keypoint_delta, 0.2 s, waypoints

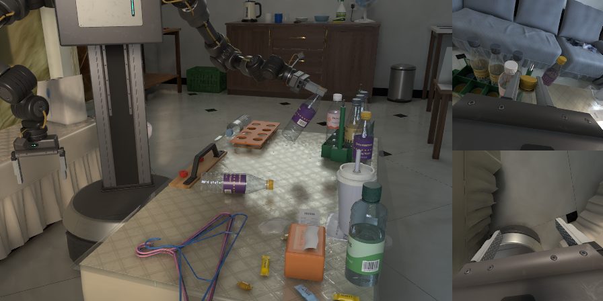R -542 484 1134, 0 100 0, -97 0 -24, 110. L 351 326 1535, 85 37 -36, -38 -3 -93, 31. Base. Camera 584, 0 34 94, 100 1 0

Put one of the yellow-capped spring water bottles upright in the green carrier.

R500500500 L512498551509463496508461487 B500500500
